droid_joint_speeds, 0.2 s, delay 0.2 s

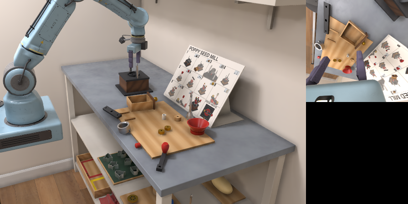R joints 4 30 13 93 -26 68 40, 584 51 233, -1 0 -100, 73 69 0, 72. Torso joints 584. Camera 16 -1249 644, 41 82 -40, 90 -44 2

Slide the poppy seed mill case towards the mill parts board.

[-0.48, 0.48, -0.04, -0.73, -0.14, 0.31, 0.67, 0.00, -0.001]
